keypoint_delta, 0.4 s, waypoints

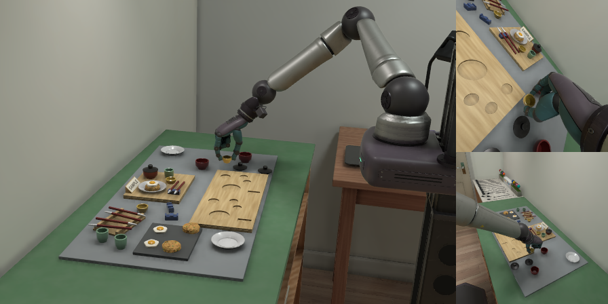R 14 625 1680, 0 100 0, -99 0 -16, 15, tips 15 26 124, 15 68 125, 7 44 65, -10 41 58, -22 41 52. Base. Camera 689, 1 34 94, 100 -3 0

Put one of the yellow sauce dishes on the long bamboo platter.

R557505410486501502517501500t501508498i502493499m500500500r499501499l501499500
